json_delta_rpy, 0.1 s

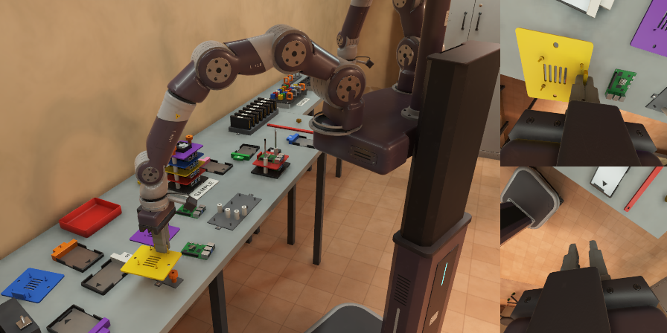R 391 -293 1067, 0 0 -100, 87 -50 0, 21. L 256 606 941, 0 1 -100, 50 -86 -1, 5. Base. Camera -530 978 1604, 67 -57 -47, -66 -75 -4

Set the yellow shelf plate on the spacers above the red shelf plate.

{"right": {"position": {"x": 0.5, "y": 0.1, "z": -0.1}}, "left": {"position": {"x": 11.4, "y": -25.2, "z": 4.8}, "rotation": {"roll": 0.0, "pitch": 0.1, "yaw": 3.8}, "grip": 0.00}}
